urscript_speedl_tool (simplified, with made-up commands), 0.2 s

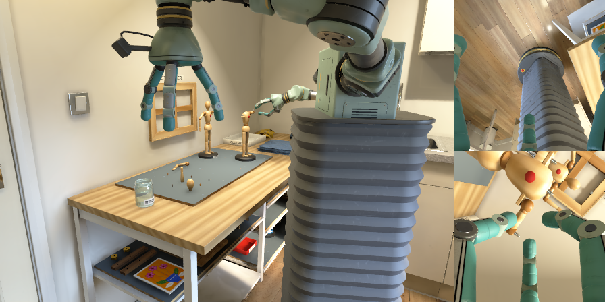R 183 168 1678, -87 38 32, -37 -92 11, 34, tips 0 -25 146, 22 13 146, -22 13 146. L -87 68 529, 0 100 -1, -86 1 52, 142, tips 0 82 147, 71 -41 147, -71 -41 147. Base. Camera 475, 0 24 97, 100 0 0

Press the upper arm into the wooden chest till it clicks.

right: speedl(in_tool([0.011, 0.065, 0.022, 0.97, 0.69, -0.68]), a=5)
right: rq_move(192)
right: set_thumb([0.000, 0.000, 0.000])
right: set_index([0.000, 0.000, 0.000])
right: set_middle([0.000, 0.000, 0.000])
left: speedl(in_tool([-0.002, 0.005, 0.000, 0.00, 0.00, 0.00]), a=5)
left: rq_move(0)
left: set_thumb([0.000, 0.000, 0.000])
left: set_index([0.000, 0.000, 0.000])
left: set_middle([0.000, 0.000, 0.000])
set_base([0.000, 0.000, 0.00])
